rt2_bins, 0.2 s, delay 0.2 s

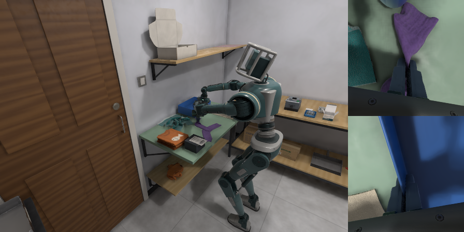R 628 -291 59, 5 0 -100, 100 2 5, 3. L 560 -79 23, 15 -23 -96, -85 -53 -1, 5. Base. Camera -264 1176 806, 60 -67 -43, -76 -65 -7

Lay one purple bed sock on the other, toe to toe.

0 128 128 128 128 128 128 255 126 132 129 128 128 128 250 128 128 128
